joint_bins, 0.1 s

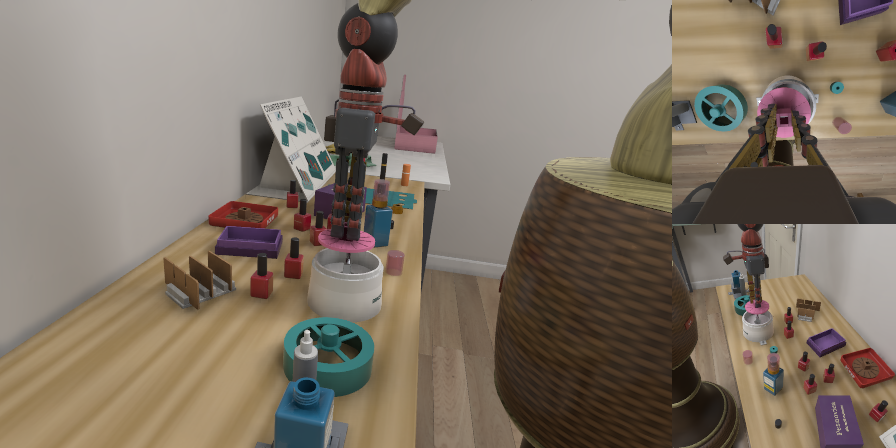R joints -13 7 45 108 1 19 -11, 435 93 148, 1 1 -100, 39 -92 0, 22. Torso joints 362. Base. Camera 94 646 382, 52 -78 -34, -82 -57 7

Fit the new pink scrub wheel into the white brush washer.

129 129 128 128 128 127 127 0 128 128 128 128
